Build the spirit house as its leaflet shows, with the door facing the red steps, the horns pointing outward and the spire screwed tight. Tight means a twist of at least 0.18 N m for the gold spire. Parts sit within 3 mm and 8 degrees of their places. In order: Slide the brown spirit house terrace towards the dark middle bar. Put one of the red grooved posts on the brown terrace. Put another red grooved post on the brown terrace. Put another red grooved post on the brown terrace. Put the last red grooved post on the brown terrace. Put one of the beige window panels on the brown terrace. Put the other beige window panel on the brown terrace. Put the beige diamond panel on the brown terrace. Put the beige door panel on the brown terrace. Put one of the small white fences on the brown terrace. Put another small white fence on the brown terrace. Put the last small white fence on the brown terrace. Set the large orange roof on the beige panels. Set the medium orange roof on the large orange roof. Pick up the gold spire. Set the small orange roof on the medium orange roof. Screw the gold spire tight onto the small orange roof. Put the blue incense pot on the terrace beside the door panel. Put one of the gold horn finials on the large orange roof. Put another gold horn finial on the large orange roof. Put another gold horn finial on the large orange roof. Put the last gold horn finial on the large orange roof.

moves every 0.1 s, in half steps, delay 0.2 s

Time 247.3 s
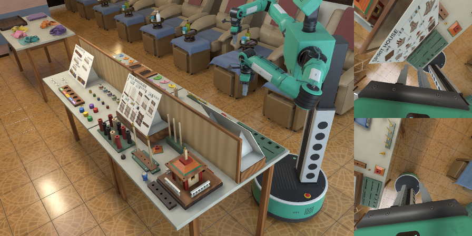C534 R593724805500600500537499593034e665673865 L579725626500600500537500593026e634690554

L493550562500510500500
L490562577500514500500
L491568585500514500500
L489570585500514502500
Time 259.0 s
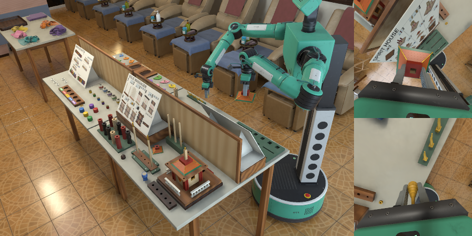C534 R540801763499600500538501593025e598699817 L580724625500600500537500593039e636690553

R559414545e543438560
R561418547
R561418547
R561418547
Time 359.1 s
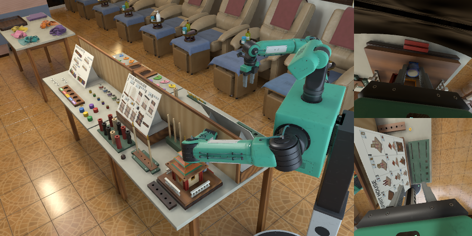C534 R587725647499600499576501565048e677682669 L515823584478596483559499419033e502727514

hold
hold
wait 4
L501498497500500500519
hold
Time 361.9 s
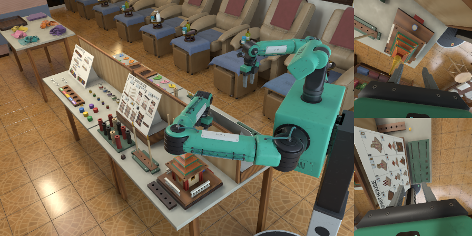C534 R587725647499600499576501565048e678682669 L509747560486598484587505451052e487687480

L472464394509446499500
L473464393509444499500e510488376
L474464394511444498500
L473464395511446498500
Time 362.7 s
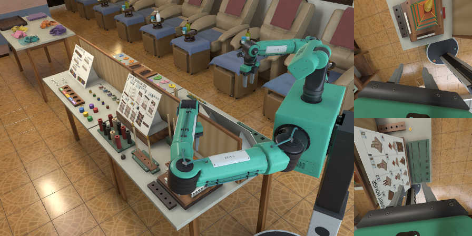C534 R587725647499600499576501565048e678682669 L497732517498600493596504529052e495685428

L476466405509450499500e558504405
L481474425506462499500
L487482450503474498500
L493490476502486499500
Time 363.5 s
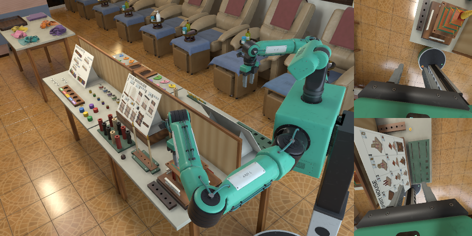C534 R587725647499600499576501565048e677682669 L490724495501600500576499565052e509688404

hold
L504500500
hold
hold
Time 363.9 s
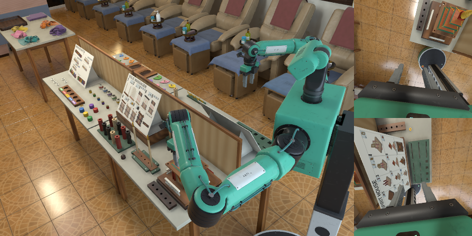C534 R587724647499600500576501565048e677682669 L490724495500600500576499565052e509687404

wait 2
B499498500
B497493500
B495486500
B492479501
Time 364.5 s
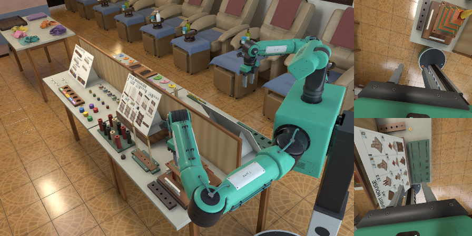C534 R587724647499600500576501565048e678682670 L491725495501600500576499565052e510687405

B489472501
B487466501
B485459501
B483454501
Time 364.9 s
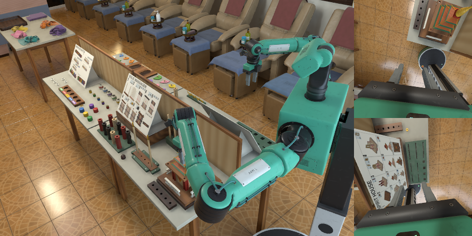C534 R596724653499600500576501565048e688682677 L499725501501600500576499565052e519687412

B480449501
B479444501
B477440501
B476437501
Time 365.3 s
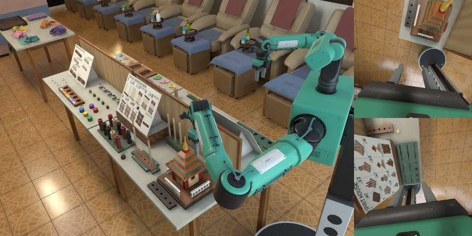C534 R612724666499600500576501565048e705682691 L516725513501600500576499566052e538688426

B475434501
B475433502
B474432502
B474431502
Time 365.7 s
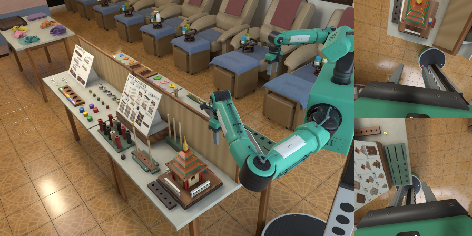C534 R635724684499600500575501566048e728682710 L540724531500600500575499566052e562687443

B474431501
B475433501
B475435501
B476437502
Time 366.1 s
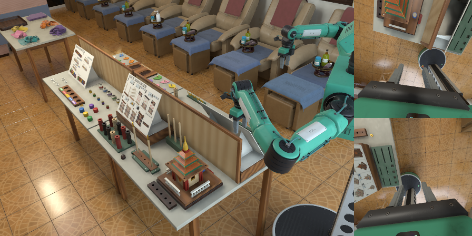C534 R659725703499600499575501566048e752682729 L565724549500600500575499566052e587687462

B477440502
B479445501
B481450501
B483455501
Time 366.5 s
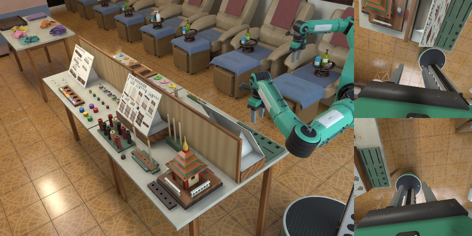C534 R681725720499600499575501566048e773682746 L587724566500600500575500567052e609687478

B485460501
B487466500
B490473501
B492480501
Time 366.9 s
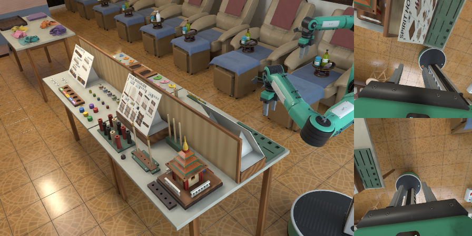C534 R696725732499600499575501567048e787682757 L603724578500600500575500567052e624687489

B495487500
B498494500
hold
hold
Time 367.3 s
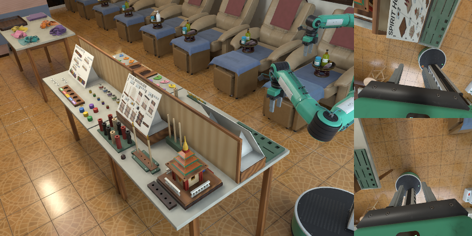C534 R703725737499600499575501567048e792682762 L610724583500600500574500567052e629688493

hold
hold
hold
hold
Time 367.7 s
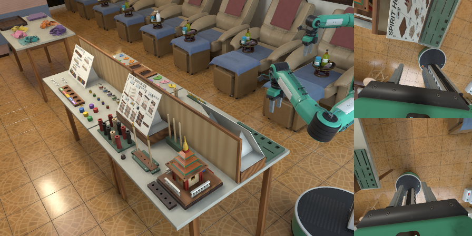C534 R702725737499600500575501567048e792682762 L609725583501600500574499567052e629688493

hold
hold
B501499500
B504497502
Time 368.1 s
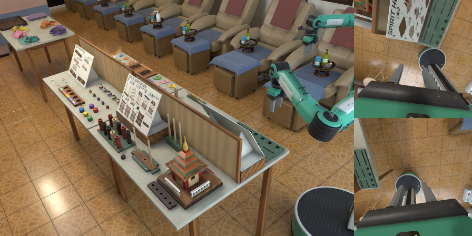C534 R702725737499600499575501567048e792682762 L609724583500600500574499567052e629687493

B509492504
B516487506
B522483508
B527479510
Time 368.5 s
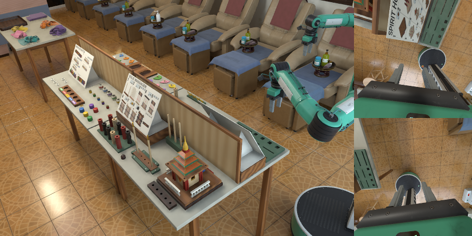C534 R700724740499600500574501567048e789682767 L608724585500600501574499568052e629687496

B532474512
B537471514
B541468516
B545464517
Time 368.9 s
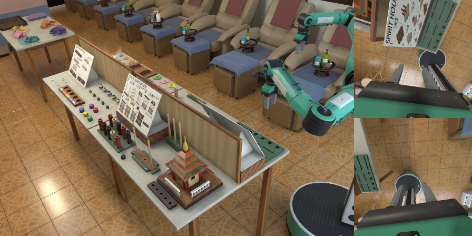C534 R688724754499600500571501570048e777682783 L602725596500600500571499570052e626687508

B549461519
B553459520
B555458521
B556456521
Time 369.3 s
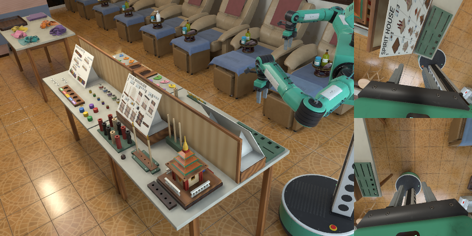C534 R671724775499600499567501574048e757682809 L593724612500600500567499574052e622687525

B557455522
B558455522
B558455522
B557456521
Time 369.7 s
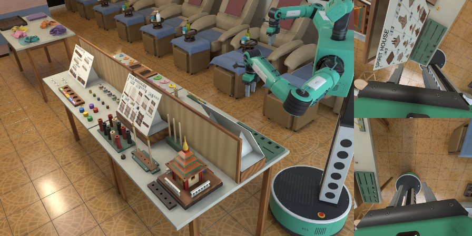C534 R651725795499600499563501578048e732682837 L583724629500600500563499578052e616687546

B556456521
B554458520
B552460520
B548462519
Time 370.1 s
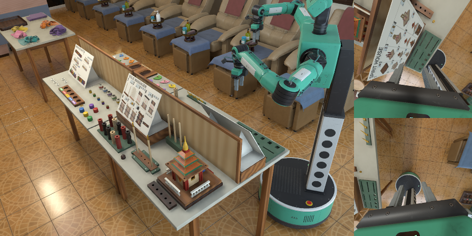C534 R627725817499600499558501581048e706682864 L570725647500600500558499581052e608688565

B544465517
B540468515
B536472514
B531475512
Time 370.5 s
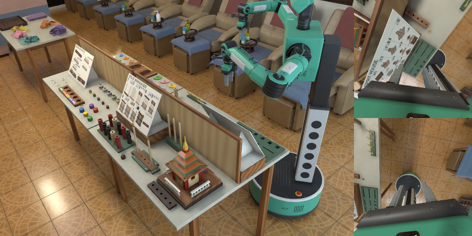C534 R607725834500600499554501584048e684682884 L558724661500600500554500584052e602688581

B526480510
B521484508
B515488505
B508493503
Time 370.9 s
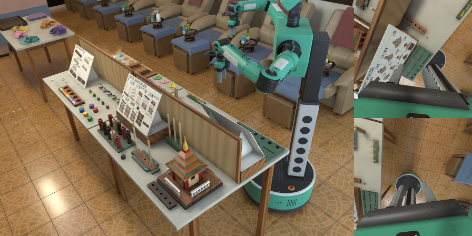C534 R593725844500600499551501586048e670682895 L551724669500600500551500586052e597688590

hold
hold
hold
hold
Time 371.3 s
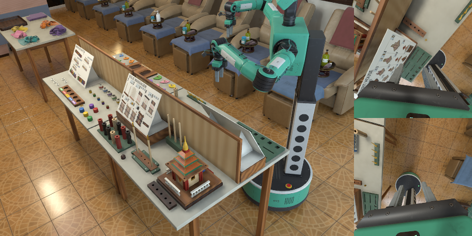C534 R590725847500600499550501587048e668682897 L549724671500600500550500587052e596688591

hold
hold
hold
hold
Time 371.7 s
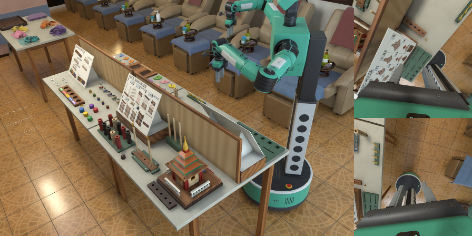C534 R590725846500600499550501587048e667682897 L549725671500600500550499587052e596687592

hold
hold
L498512519500512500480
L494528540500528500500
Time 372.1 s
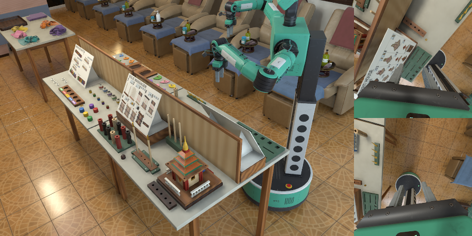C534 R590724846499600499550501587048e668682897 L549724670500600500550499587052e596687591

L490544561500544500500
L487554576500554500500
L486560584500560500500
L486562584500560502500e432510558
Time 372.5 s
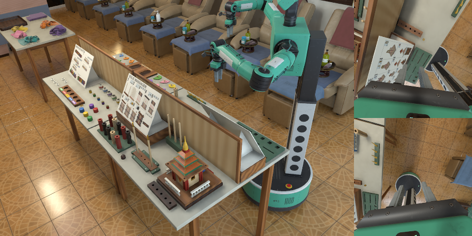C534 R590725846499600499550501587048e668682897 L547733682501600500573499568032e586688598

L486562584502560502500e434508566
L486560584502562502500
L484560585500562502500
L484560585500562500500
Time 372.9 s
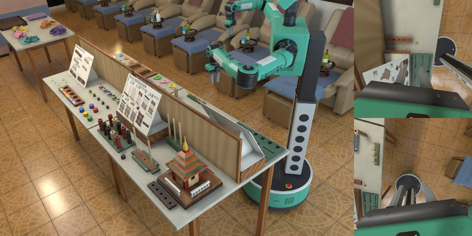C534 R590725846499600499550501587048e668682897 L543747701501600500596499530032e572691612

L484562585502560500500
L484562583502560502500
L486562582502562502500
L486560582500562502500e460526586
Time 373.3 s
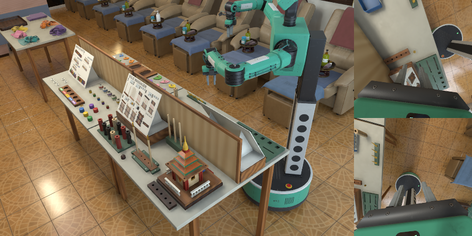C534 R590725846499600499550501587048e668682897 L539760719501600500599499485032e560697628

L484560583500560502500e465526589
L484560585502560502500e471530587
L484562583502560502500e475532591
L482562583502562502500
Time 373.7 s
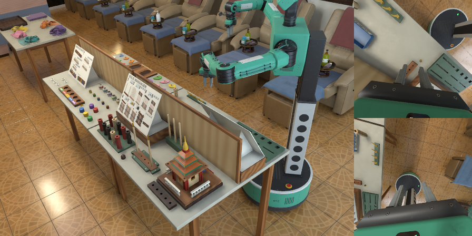C534 R590725846499600499550501587048e668682897 L536774738501600500582499443032e553703647

L482560583500562502500
L484560583500560502500
L484560583502560502500
L482562583502562502500
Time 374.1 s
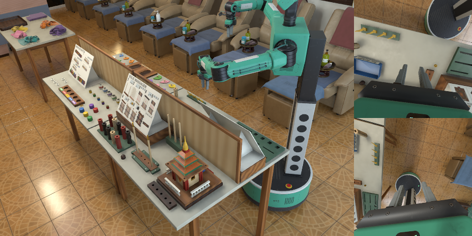C534 R590725846499600499550501587048e668682897 L532786754501600499553499415032e549710667

L482562581500562502500
L483562579500560502500e515536603
L485568568502552502500e520538592
L488570553502542502500
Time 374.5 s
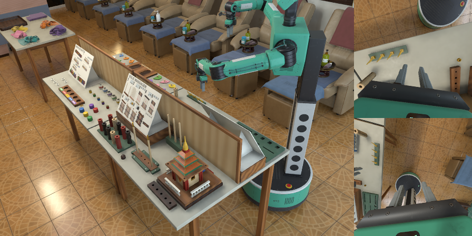C534 R590725846499600499550501587048e668682897 L529799772501600499511499401032e551719688

L491562528500524502500
L496546509500508502500
L498524498
hold
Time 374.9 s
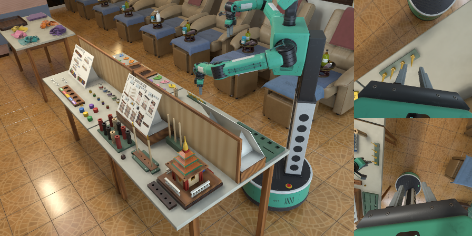C534 R590725847499600499550501587048e668682897 L527813782500600499485499401032e555727699

hold
hold
hold
hold
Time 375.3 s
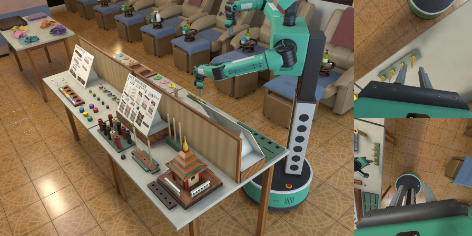C534 R590725846499600499550501587048e668682897 L526816782500600500485500401032e556727699

hold
L499498496
hold
hold
hold
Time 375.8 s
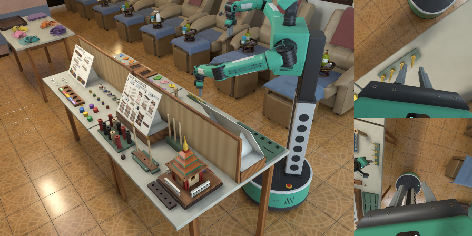C534 R590725846499600499550501587048e668682897 L526816782500600500485500401032e556727699

L508512498
L512528498502502502500
L510542498
L502548498
L502546498
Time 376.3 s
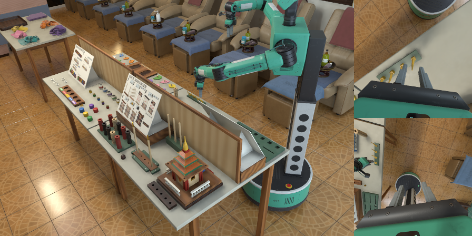C534 R590725846499600499550501587048e668682897 L527820782499600500485500401032e557731700

L502536498
L504520497
hold
hold
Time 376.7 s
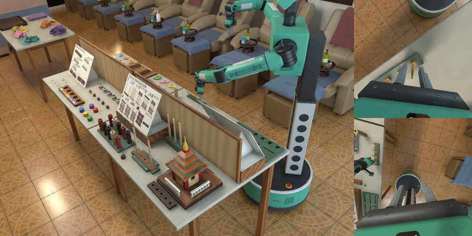C534 R590725846499600499550501587048e668682897 L527829782499600500484500401032e560736702

L502496498500500500468
hold
hold
L502498498
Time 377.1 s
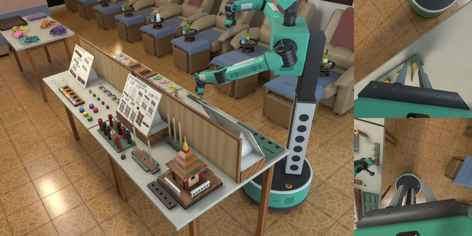C534 R590725846499600499550501587048e668682897 L527829782499600500484500401010e560736702

Le499496506
hold
hold
hold
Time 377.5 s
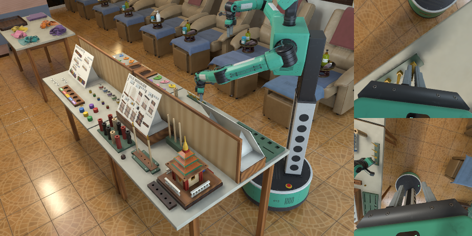C534 R590725846499600499550501587048e668682897 L527829782499600500484500401008e559735703

hold
R489512488500514500484 L502474498
R475530476500530500500 L502446498
R458548464500546500500 L500418498
R448560455500560500500 L501400496e477444476
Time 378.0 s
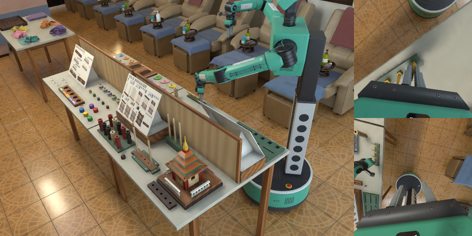C534 R588727845500600499556501583032e664682897 L527826782499600501485500401008e557732701

R444566452500566502500 L504390487e474436473
R442568453500568502500 L507392474500498500500e475436458
R443568450498568502500 L513404453500492500500
R441568451498568502500e417502472 L515416430500488498500
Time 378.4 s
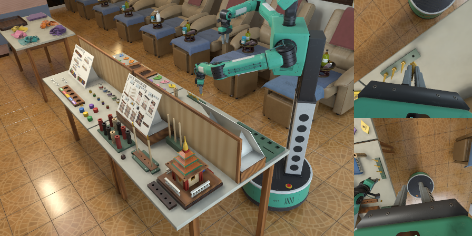C534 R577740836500600500586501551032e648680894 L527805781499600501485501401008e552719693

R441568451498568502500 L517428413500486498500
R441566451500568502500 L518434407500486498500
R441568451500568502500 L520438404500486498500
R442568453498568502500 L520438406500484498500e504462409
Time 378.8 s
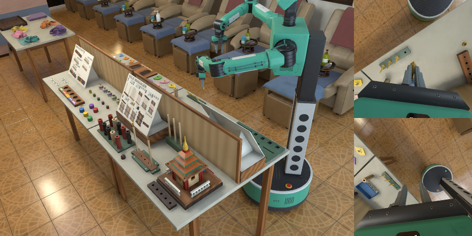C534 R564755827499600499600501504032e631682887 L530788766498600501493501400008e549709673

R442568453498568502500 L522438406500484498500e509458413
R442566453500568502500 L520438406500486498500
R442568453500568502500 L520438404500486498500
R442568453498568502500 L520438404500486498500
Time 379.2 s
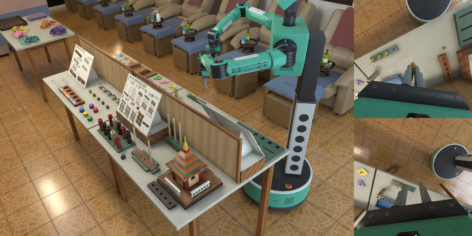C534 R550772815499600500586500450032e614688877 L534773744498600501505501400008e551701653

R442568455498568502500e433540438 L520438406498486498500
R442568455500568502500 L520438406498486498500
R440568455500568502500 L520438408500486498500
R442568455500568502500 L520440406500484498500
